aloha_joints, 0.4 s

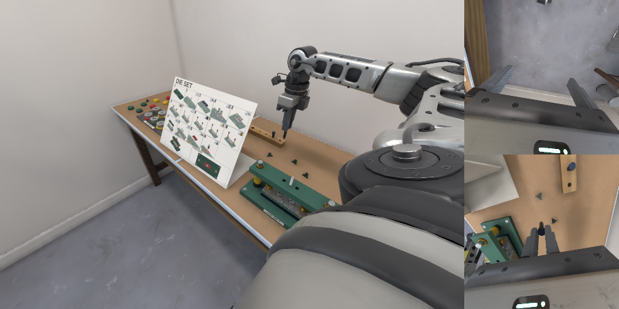R joints 62 96 -60 88 -88 91 -7, 329 -574 951, 0 -1 -100, 1 -100 1, 14. L joints 134 35 -113 86 124 -97 46, 450 187 1143, 0 0 -100, 0 100 0, 110. Torso joints 383. Base. Head -46 40. Camera 99 -61 1265, 53 -55 -64, -72 -70 0
[2.330, 0.616, -1.969, 1.501, 2.165, -1.695, 0.800, 1.00, 1.081, 1.667, -1.056, 1.543, -1.535, 1.594, -0.122, 0.13, 0.383, 0.000, 0.000, 0.000, -0.800, 0.700]

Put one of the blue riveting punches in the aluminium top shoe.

[2.330, 0.616, -1.969, 1.501, 2.164, -1.695, 0.800, 1.00, 1.191, 1.857, -1.149, 1.978, -1.451, 1.579, 0.135, 0.00, 0.383, 0.000, 0.000, 0.000, -0.799, 0.700]
